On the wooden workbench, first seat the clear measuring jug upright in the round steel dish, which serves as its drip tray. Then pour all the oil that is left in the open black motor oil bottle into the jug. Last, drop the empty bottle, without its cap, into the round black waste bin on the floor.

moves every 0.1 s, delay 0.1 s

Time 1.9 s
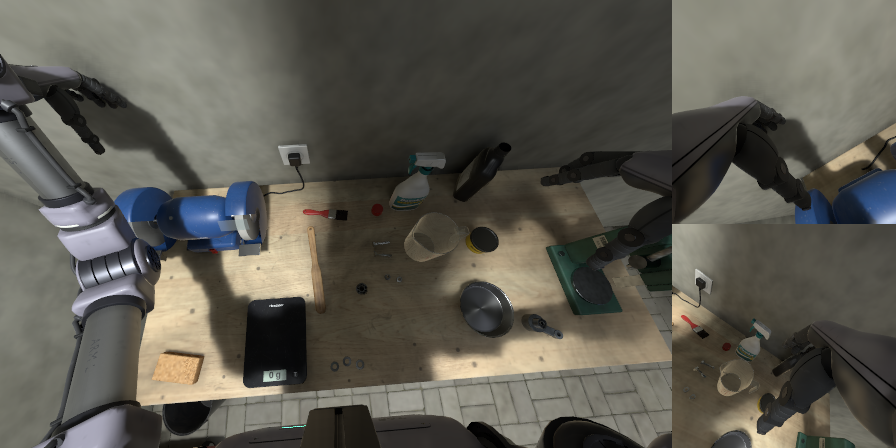C569 R583565276500600500492500600096t515488623i526605624m505606625r484606622l460602603e648549210 L390583332500600500508500400096t515512623i526395624m505394625r484394622l460398603e408599264

hold
B496500499
B487501497
B474502493
B462503490
B451503487
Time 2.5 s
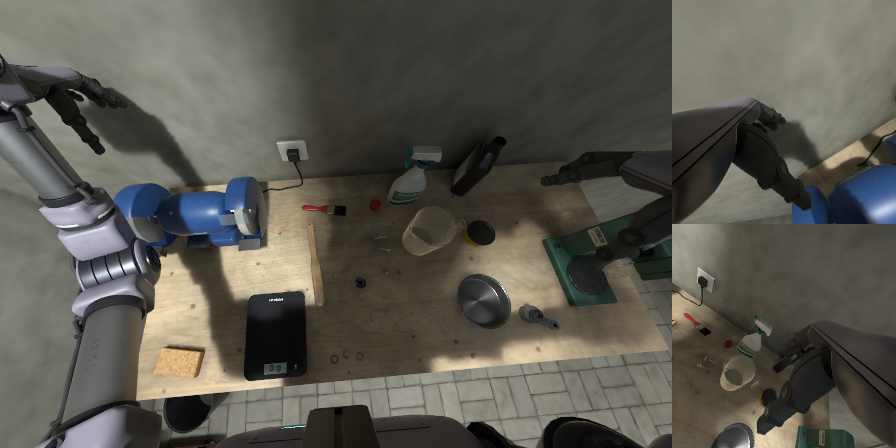C569 R583565276500600500492500600096t515488623i526605624m505606625r484606622l460602603e647549213 L390583332500600500508500400096t515512623i526395624m505394625r484394622l460398603e408599265

B443504485
B436504483
B435504483
B436505483
B439505484
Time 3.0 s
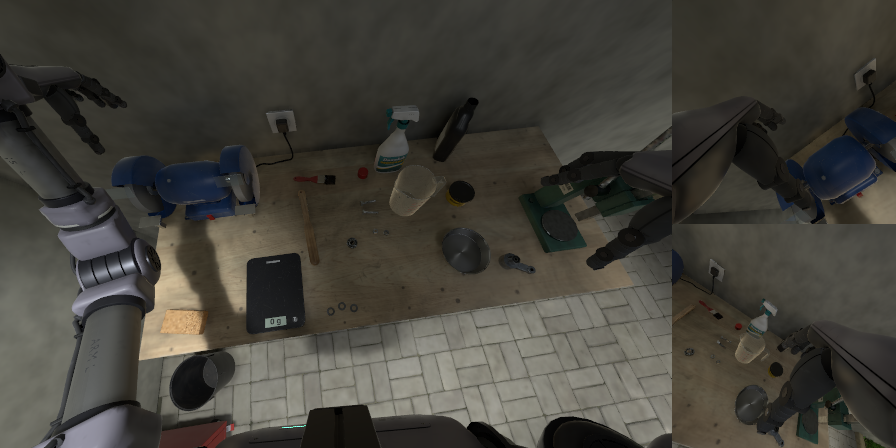C569 R583565276500600500492500600096t515488623i526605624m505606625r484606622l460602603e647549215 L390583332500600500508500400096t515512623i526395624m505394625r484394622l460398603e407599266

B443504485
B451503487
B462503490
B475502493
B488501497
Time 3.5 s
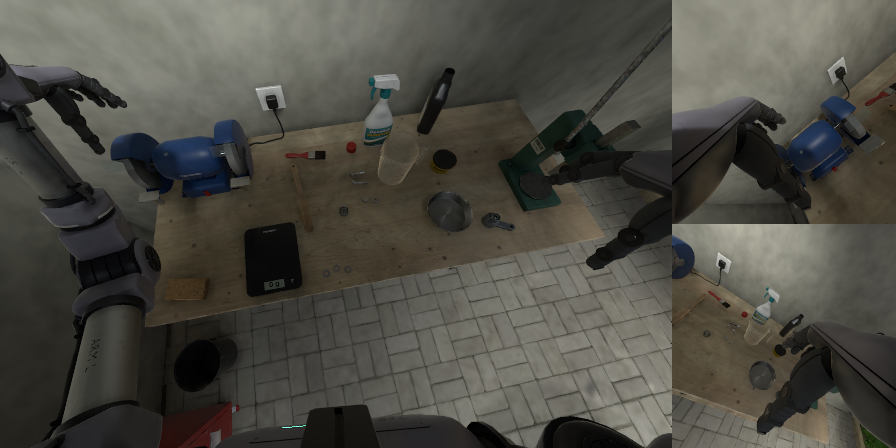C569 R583565276500600500492500600096t515488623i526605624m505606625r484606622l460602603e648549212 L390583331500600500508500400096t515512623i526395624m505394625r484394622l460398603e408599265

hold
hold
hold
hold
hold
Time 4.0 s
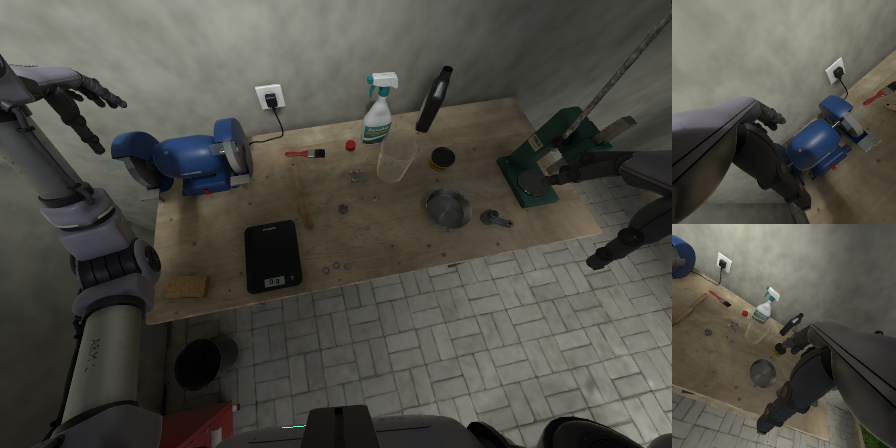C569 R583565276500600500492500600096t515488623i526605624m505606625r484606622l460602603e648549210 L390583332500600500508500400096t515512623i526395624m505394625r484394622l460398603e408599263

R501499502498503503500t500502501i500498501m500498500r500498500l500498501
R502497504496507507500t500505501i499495501m500494500r501494500l501496502
R505494508493512513500t500509501i499491501m500491500r501491500l501494503
R507492512490517518500t500510501i499490500m500489500r501490500l501493503
R508491514488520521500t500511500i499490500m500489500r501490500l501494503
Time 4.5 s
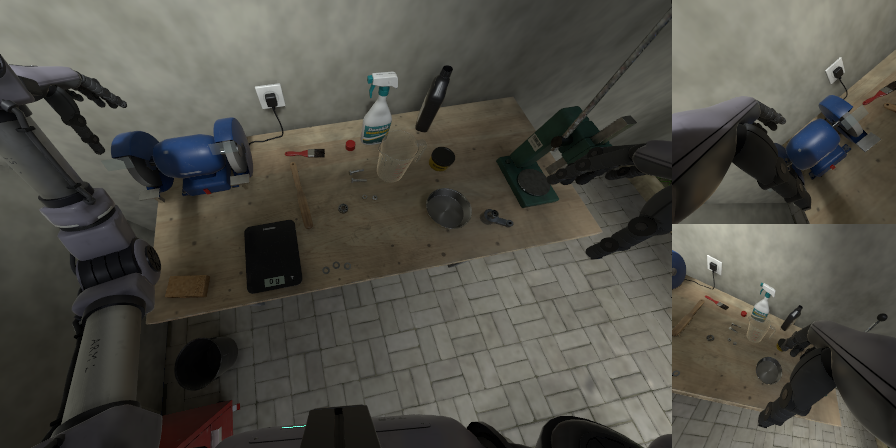C569 R584563278486599493504507600089t515495624i525598626m505599625r485599622l461597606e647547210 L390583332500600500508500400096t515512623i526395624m505394625r484394622l460398603e408599264

R508490515488522521500t500511500i499490500m500489500r501489500l501494503
R508490517488522522500t500511500i499490500m500489500r501489500l501493502
R510489518488523522500t500511500i499489500m500489500r501489500l502491502
R511489519488523522500t500511500i499489500m500489500r501489500l502491501
R511489520488522522500t500510500i499489500m500489500r501489500l502491500
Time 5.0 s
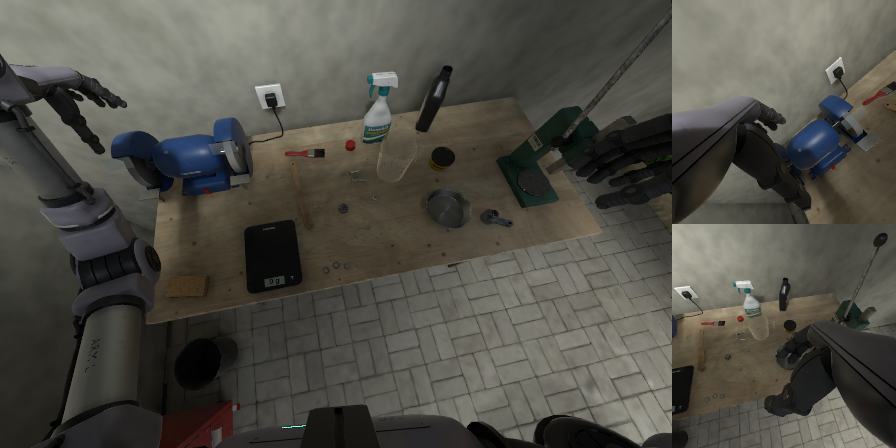C569 R587557287444582486534537586055t515511625i524582626m505582625r486582622l464585609e647545211 L390583332500600500508500400096t515512623i526395624m505394625r484394622l460398603e408599263

R511489520488522522500t500510500i499490500m500489500r501489500l502490500
R512488521488523522500t500508500i500495500m500495500r500495500l502490500
R513488521487522522500t500503500i500496500m500496500r500496500l501496500
R514488522487522523500t500499500m500499500l501496500
R515489522488522522500t500506499i500495499m500497500
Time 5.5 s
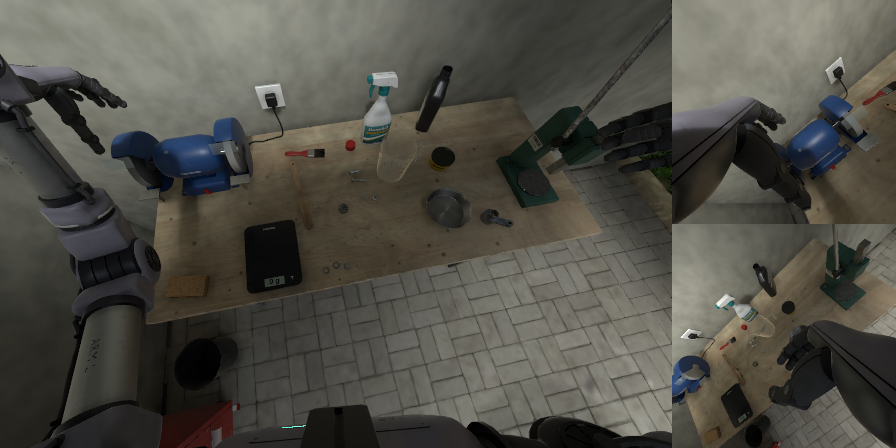C569 R592550298414550500541571557033t515523625i523570626m505571625r487571622l467573610e646543213 L390583332500600500508500400096t515512623i526395624m505394625r484394622l460398603e408599264

R516488523487522522500t500501500i500499500m500499500l500499500
R517488523487521522500t500502500l500499500
R518488522487521522500i500502500
R518489521488521522500
R517490520489519520500
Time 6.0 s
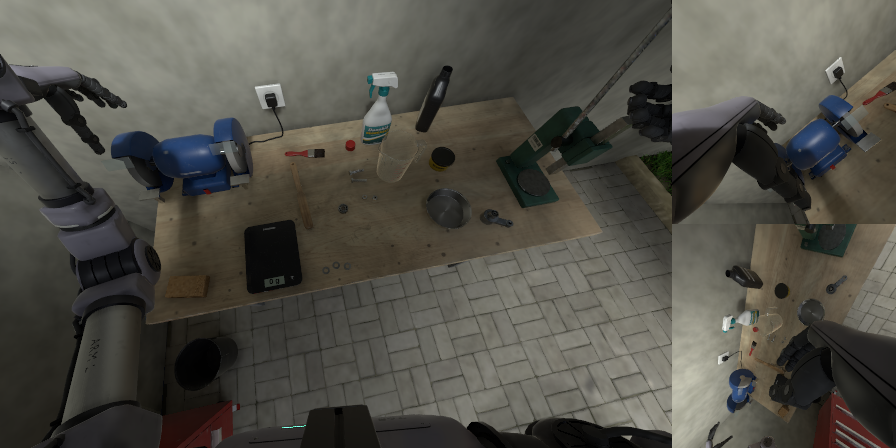C569 R601542311405516529523595523030t515524624i522569625m505569625r487570622l467571610e646542216 L390583332500600500508500400096t515512623i526395624m505394625r484394622l460398603e408599264

R513492515492514515500
R509495510494510510500
R504498505
hold
R501499500500500500500
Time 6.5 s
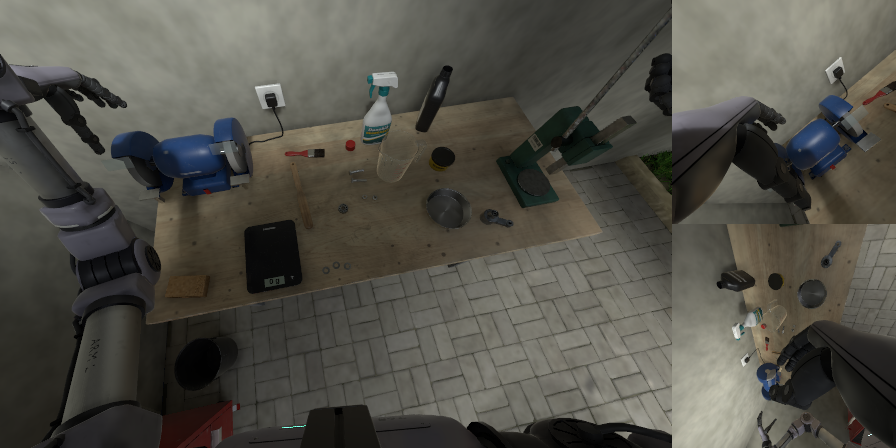C569 R606539318411502545506599509030t515524624i522569625m505569625r487570622l467571610e645542217 L390583332500600500508500400096t515512623i526395624m505394625r484394622l460398603e408599264

hold
R500500500
R498500500500500501500
R496499499499500503500
R494496498497499507500
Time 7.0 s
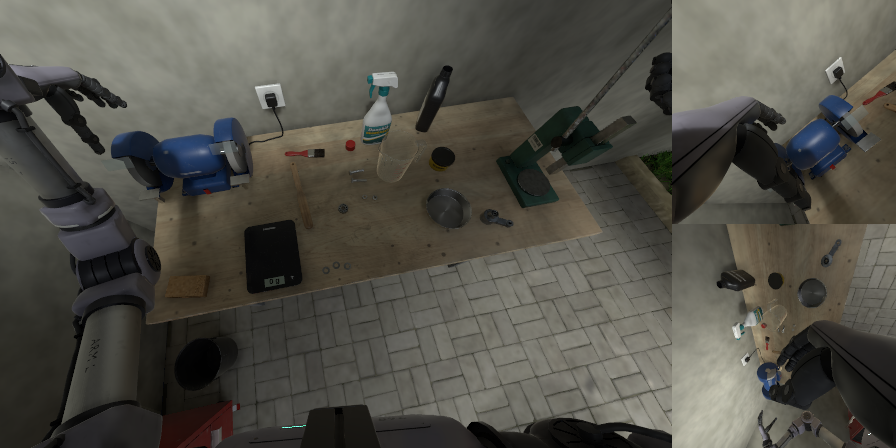C569 R606539318411501545505600508030t515524624i522569625m505569625r487570622l467571610e645542217 L390583332500600500508500400096t515512623i526395624m505394625r484394622l460398603e408599264

R490494496496498510500
R487492495494498514500
R485490494492498518500
R485488493489497521500
R486486493487496524500
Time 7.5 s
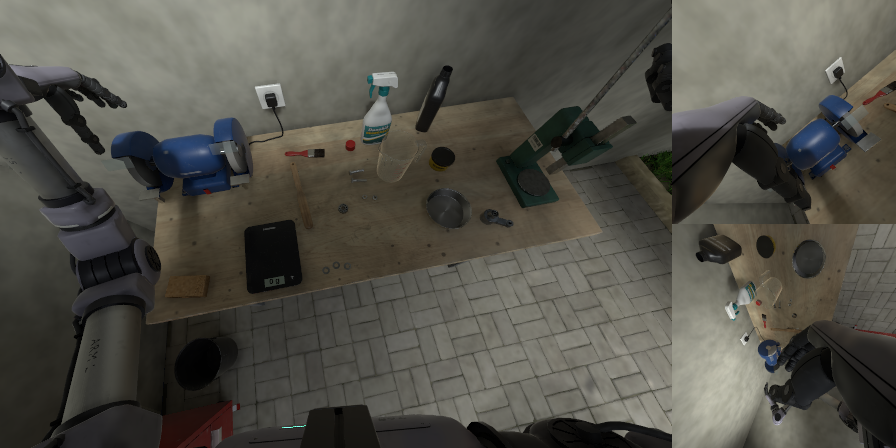C569 R600534315411484544481598497030t515524624i522569625m505569625r487570622l467571610e646544218 L390583332500600500508500400096t515512623i526395624m505394625r484394622l460398603e408599264

R488484493484496528500
R493483496481497533500
R501485502476498539500
R513494513469501543500
R524510526463505544500
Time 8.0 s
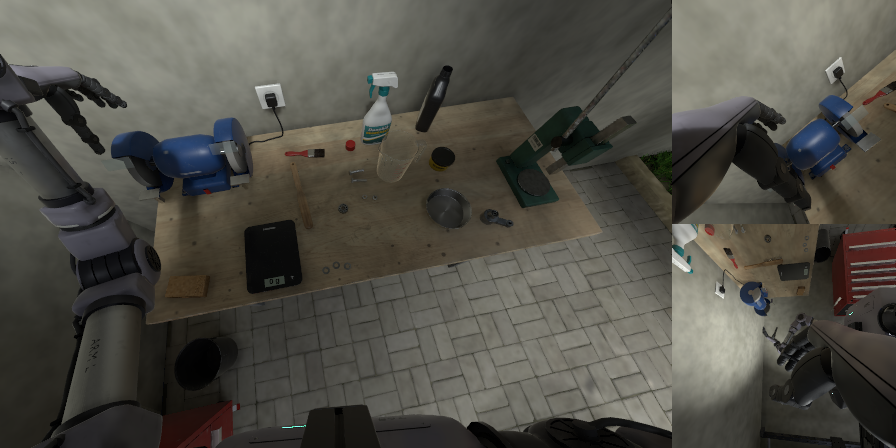C569 R597524314429453552432563464030t515524624i522569625m505569625r487570622l467571610e647552220 L390583332500600500508500400096t515512623i526395624m505394625r484394622l460398603e408599264

R531528536461509541500
R533544543460511539500e495566506
R531555545461512538500e488566508
R529563545461511538500
R525570544461510541500
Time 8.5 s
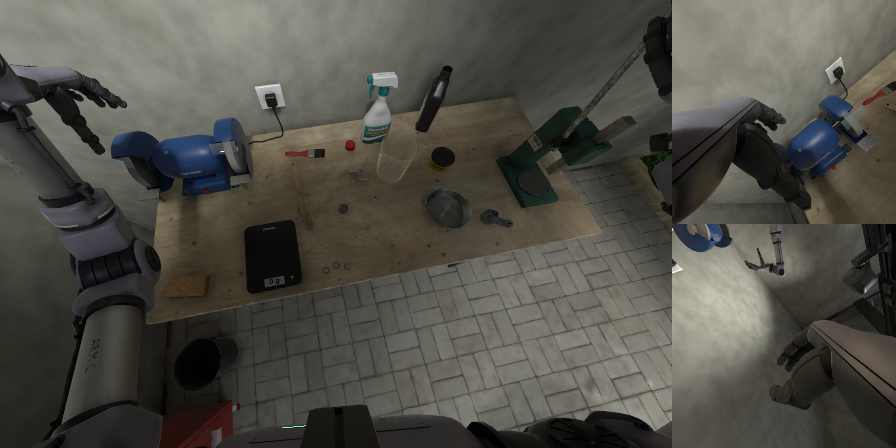C569 R614545336473470592411472465030t515524624i522569625m505569625r487570622l467571610e646581223 L390583332500600500508500400096t515512623i526395624m505394625r484394622l460398603e408599264

R519575541462509545500
R512579538463508547500
R505580533465507548500
R497579529468507549500
R489577524471507548500
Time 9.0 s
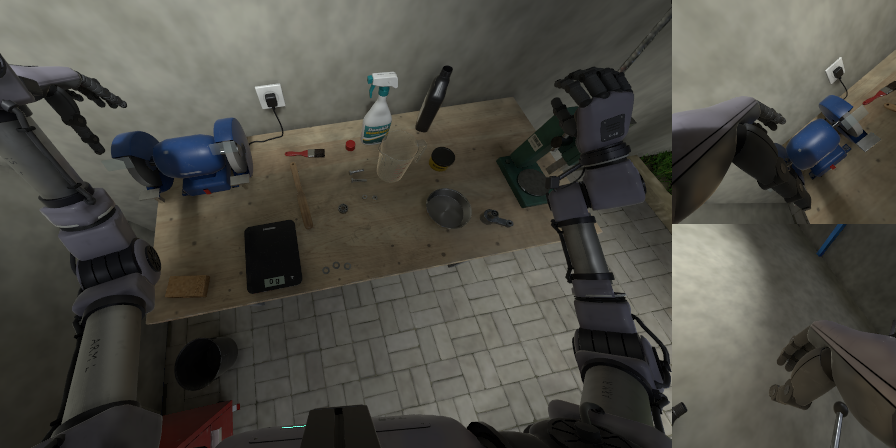C569 R622586356488523597465408518030t515524624i522569625m505569625r487570622l467571610e630613228 L390583332500600500508500400096t515512623i526395624m505394625r484394622l460398603e408599264

R482577521472508548500
R477573517475509546500
R473567514477510542500
R471560510479511538500
R468555506481511535500
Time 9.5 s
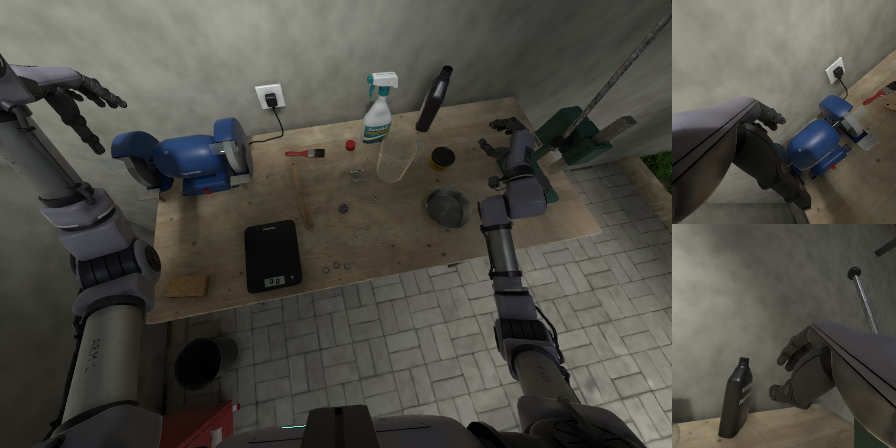C569 R610625364470549582544431557030t515524624i522569625m505569625r487570622l467571610e606634232 L390583332500600500508500400096t515512623i526395624m505394625r484394622l460398603e408599264

R467549503483511532500
R468542501485511528500
R471534500487510523500
R475528499489509519500
R478523498491508515500
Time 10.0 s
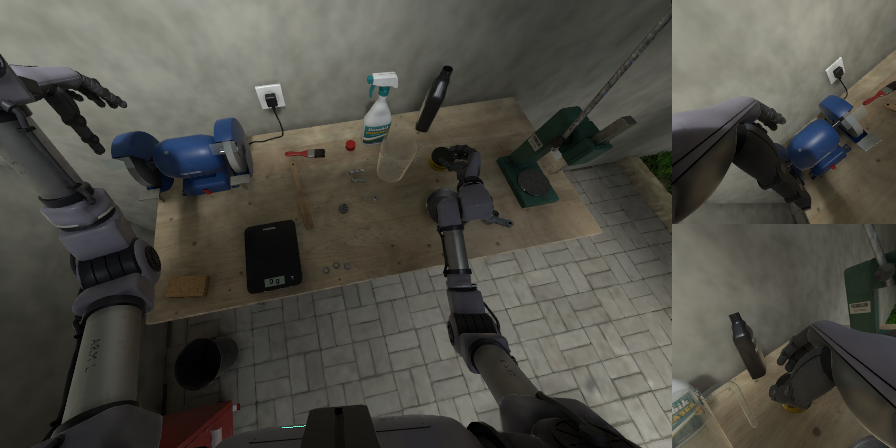C569 R593648365458552575580481558030t515524624i522569625m505569625r487570622l467571610e584643235 L390583332500600500508500400096t515512623i526395624m505394625r484394622l460398603e408599264

R482517498493506511500
R487511499495504508500
R493506499497502505500
R497503500499501502500
hold
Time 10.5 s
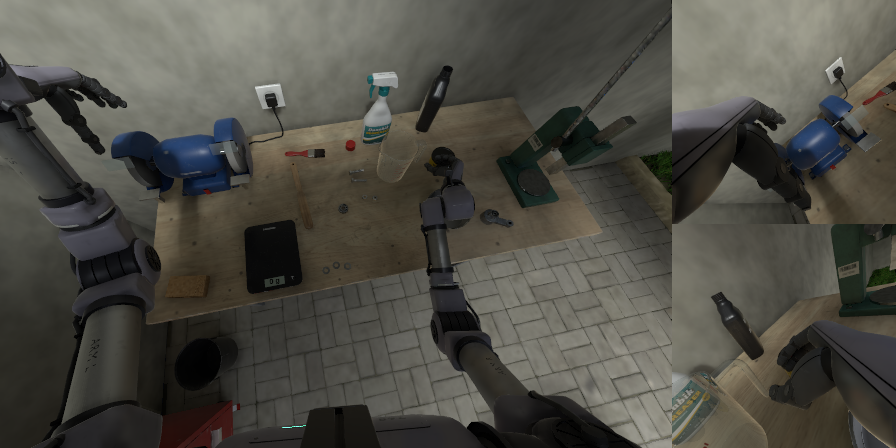C569 R585655364456552573586500551030t515524624i522569625m505569625r487570622l467571610e575644236 L390583332500600500508500400096t515512623i526395624m505394625r484394622l460398603e408599263

hold
R501499500
R500499500
R497500504
R494500509
R490500516500499500500
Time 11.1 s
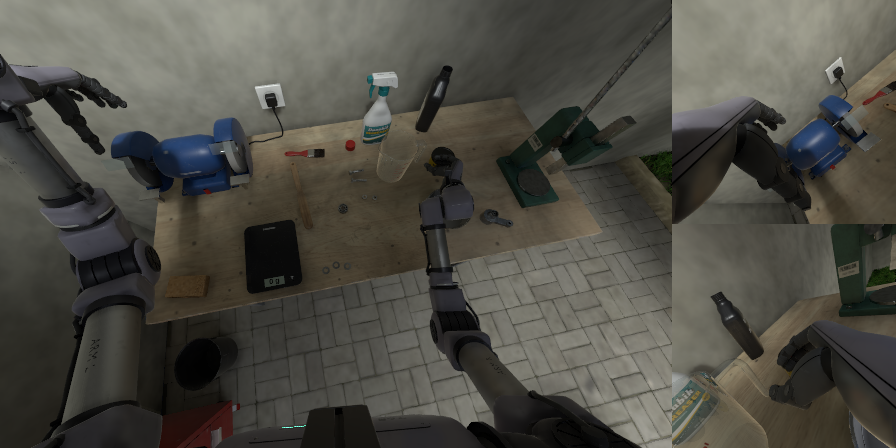C569 R585655365456552573586500551030t515524624i522569625m505569625r487570622l467571610e574644237 L390583332500600500508500400096t515512623i526395624m505394625r484394622l460398603e408599264

R487500520
R487500521
R488501519
R491501515
R494501510
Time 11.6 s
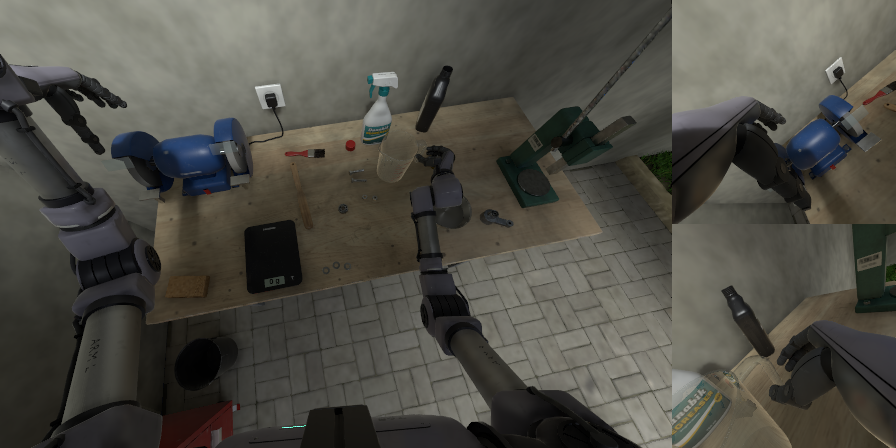C569 R579655374456552573585500552030t515524624i522569625m505569625r487570622l467571610e568641246 L390583332500600500508500400096t515512623i526395624m505394625r484394622l460398603e408599263

R497500505
hold
R500500500
hold
Rt500502500m500498500r500498500l500499500
Rt500505500i500496500m500495500r500495500l501495500
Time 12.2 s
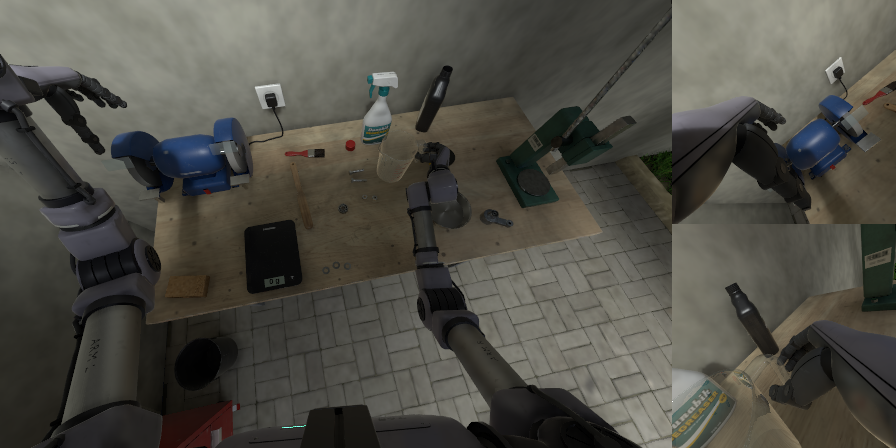C569 R577655377456552573585500552030t515524624i522569625m505569625r487569622l467571610e567639249 L390583332500600500508500400096t515512623i526395624m505394625r484394622l460398603e408599264

Rt500505500m500495500r500495500
Rt500505500i500496500m500495500r500495500l501495500
Rt500504500i500496500m500495500r500495500l501494500
Rt500504500i500496500m500495500r500495500l501494500
Rt500504500i500496500m500495500r500494500l501494500
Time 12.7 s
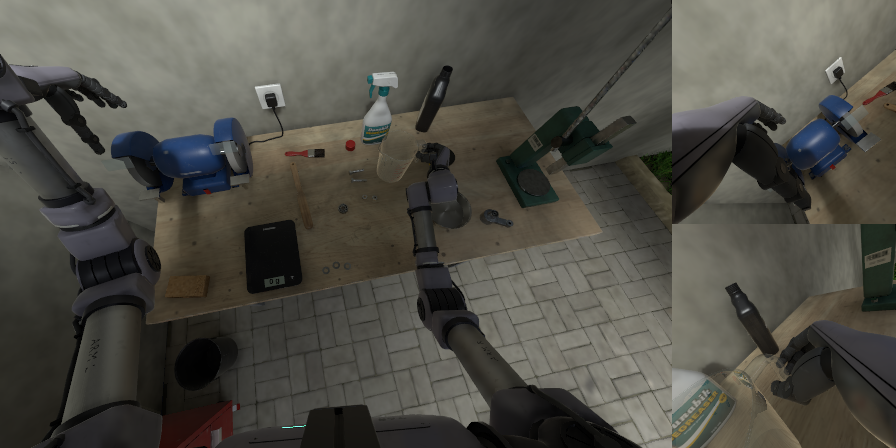C569 R577655377456552573585500552017t515531624i522564625m505562625r488562622l469563610e567639249 L390583332500600500508500400096t515512623i526395624m505394625r484394622l460398603e408599264

Rt500504500i500496500m500495500r500494500l501494500
Rt500505500i500496500m500495500r500494500l501494500
Rt500505500i500495500m500494500r501494500l501494500
Rt499500500i500495500m500499499r500495500
Rt500500499i500495500m500500499
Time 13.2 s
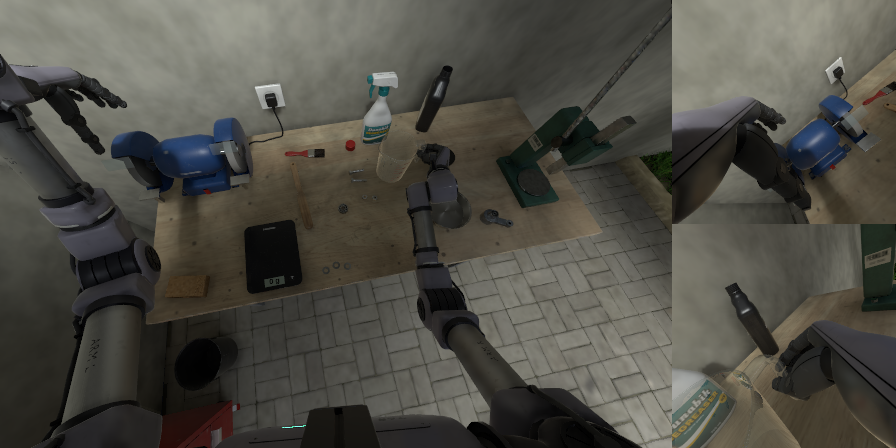C569 R577655377456552573585500552007t515535625i521558625m505556627r489553622l470554610e567639249 L390583332500600500508500400096t515512623i526395624m505394625r484394622l460398603e408599264

Ri500495500
Rt501509498i500497499m500497499r500498500l500498500
Rt502525491i499491495m500493497
Rt504537483i499484492m500490496
Rt505540478i498480490m500489494r500495497
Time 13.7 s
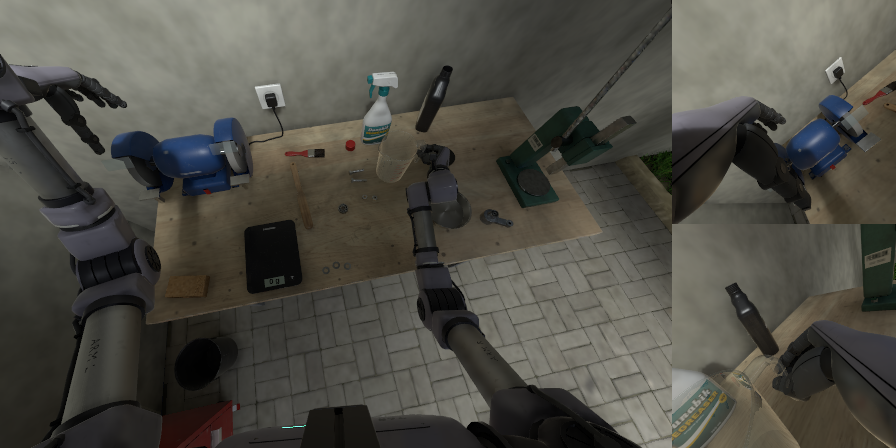C569 R577655377456552573585500552004t515537624i521555625m505555625r489551623l471551610e567639249 L390583332500600500508500400096t515512623i526395624m505394625r484394622l460398603e408599264

R500495500t505538479m500488494
R500489500t505537480r501493496
R500479500r501492496
R501470500t506537480
R504465495500501501500
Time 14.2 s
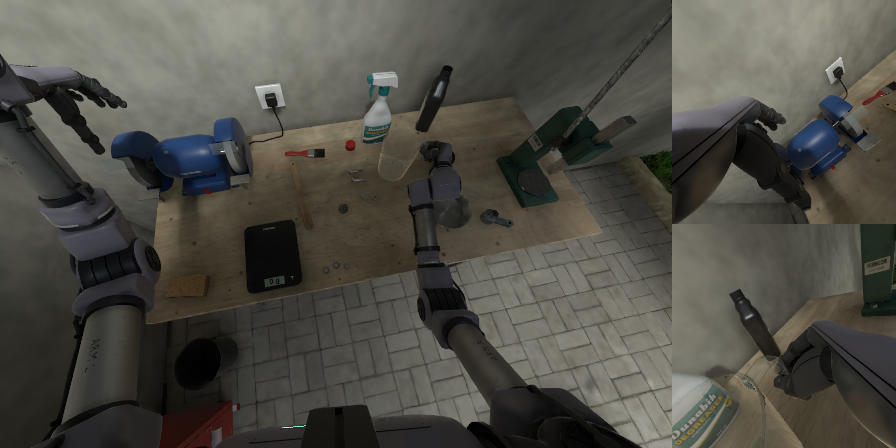C569 R577650377456552573585500552002t514538624i521554625m505555625r489552622l471551610e567639249 L390583332500600500508500400096t515512623i526395624m505394625r484394622l460398603e408599264

R509468489500503501500
R517477477500507500500
R524486468500510500500
R530493459499512500500
R533498455500514501500
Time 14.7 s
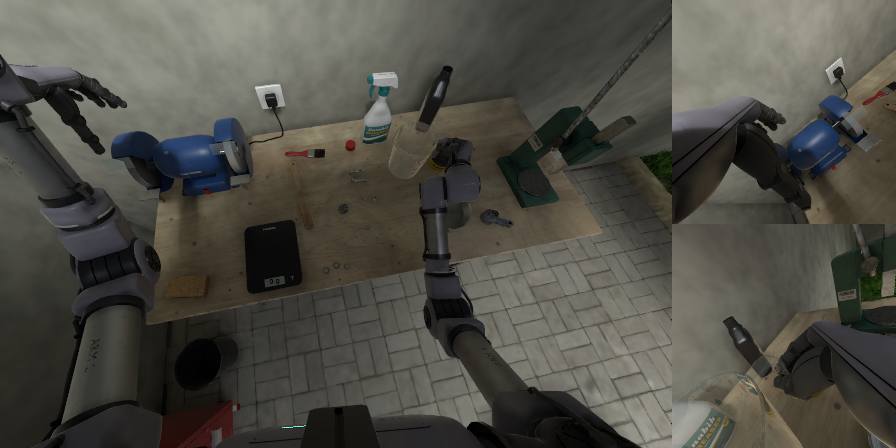C569 R586637366464552578591500542002t514538624i521554625m505555625r489552622l471551610e571641244 L390583332500600500508500400096t515512623i526395624m505394625r484394622l460398603e408599264

R535500452500515501500
R535501452500515500500
R535500452500515500500
R535500452500515500500
R534501452500514500500
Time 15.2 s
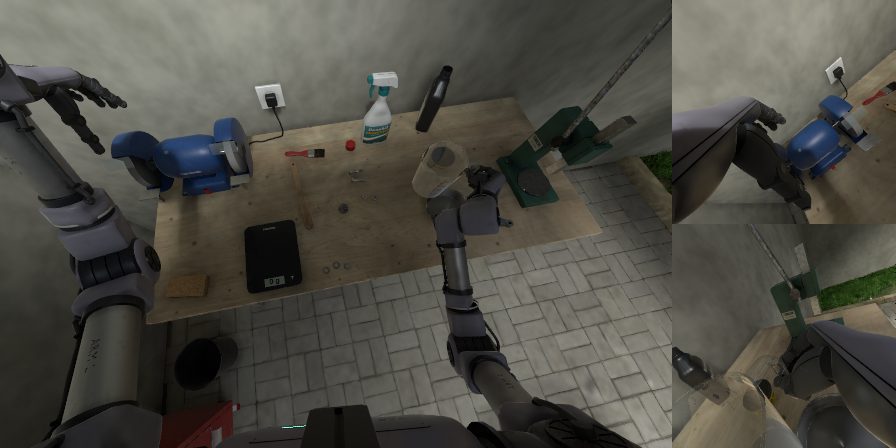C569 R605637341486552584599500516002t514538624i521554625m505555625r489552622l471551610e584646224 L390583332500600500508500400096t515512623i526395624m505394625r484394622l460398603e408599263

R532502454500513500500
R527504461500512501500
R521506470500510501500
R513508482500506500500
R506507492500503500500
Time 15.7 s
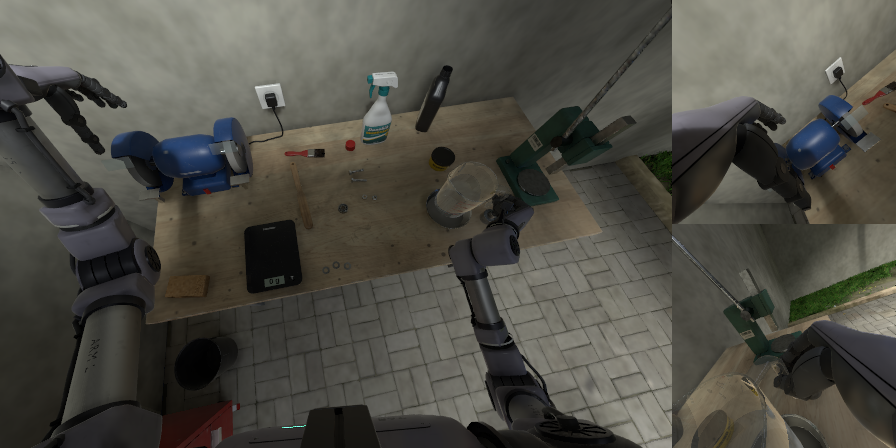C569 R620639321503552586600500496002t514538624i521554625m505555625r489552622l471551610e600641206 L390583332500600500508500400096t515512623i526395624m505394625r484394622l460398603e408599264

R503505497
hold
Rt507537480i499482491m500487493r501491495
hold
hold
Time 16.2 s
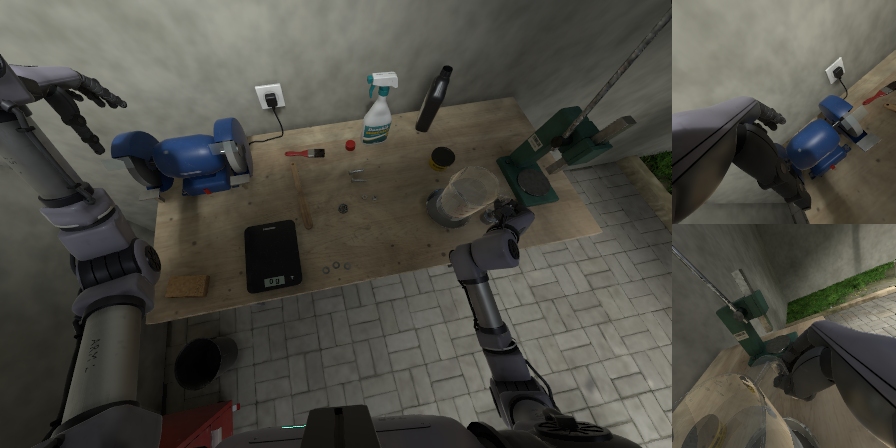C569 R621640320505552585600500494002t515538624i521554625m505555625r489552622l471551610e602641203 L390583332500600500508500400096t515512623i526395624m505394625r484394622l460398603e408599264

hold
R500499501r501493497
hold
hold
hold
R500503501
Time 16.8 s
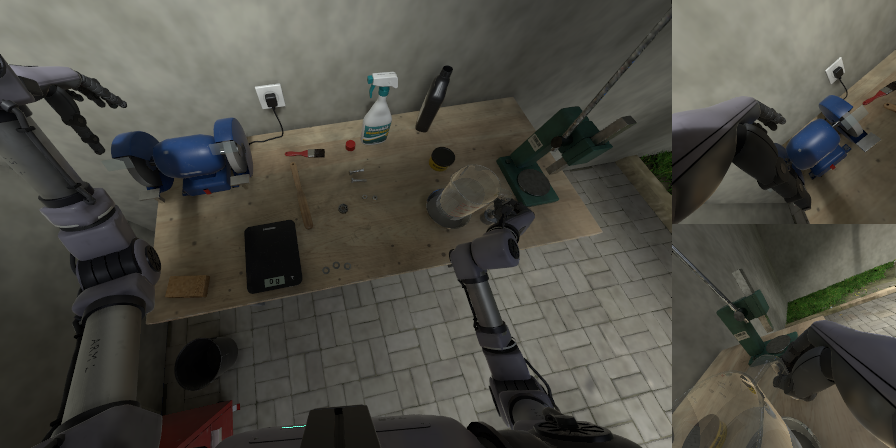C569 R621640320505552585600500494002t515538624i521554625m505555625r489552622l471551610e602641204 L390583332500600500508500400096t515512623i526395624m505394625r484394622l460398603e408599264

R501508503
R501514504
R502519503
R501521502
R501520500
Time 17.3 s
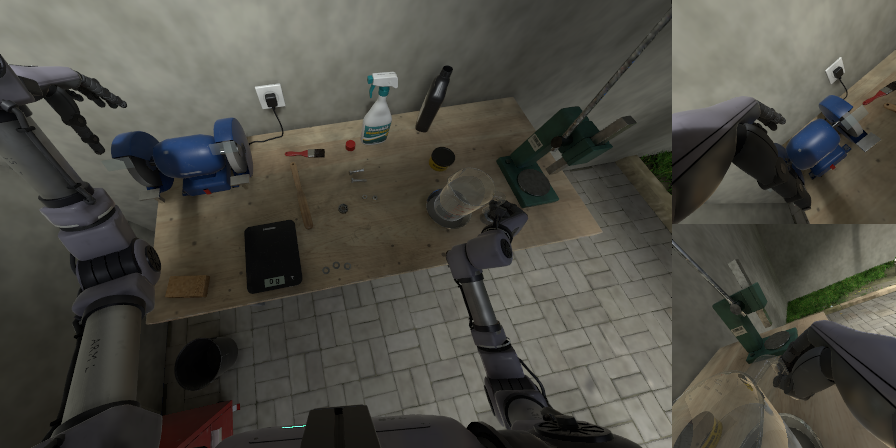C569 R622647321505552585600500494002t515538624i521554625m505555625r489551622l471551610e599642204 L390583332500600500508500400096t515512623i526395624m505394625r484394622l460398603e408599264

R500513500
R500507500t505529487i499486494m500490496r500494497
Rt501510497i500495499m500497499r500498499
R500501500t500499500i500501500m500501500r500501500
Rl500501500
